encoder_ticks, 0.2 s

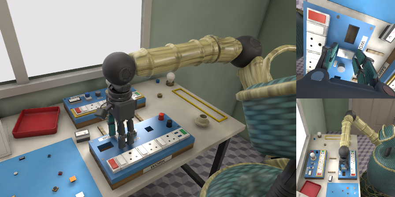R joints 127 6 96 107 -52 -89 -3, 407 233 66, 1 -1 -100, 96 27 0, 54. Torso joints 223. Camera -81 334 509, 80 -30 -52, -32 -94 5
3498,2118,3143,3267,1459,1041,2013,54,223

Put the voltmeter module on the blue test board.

3507,2117,3147,3254,1469,1031,2005,54,223
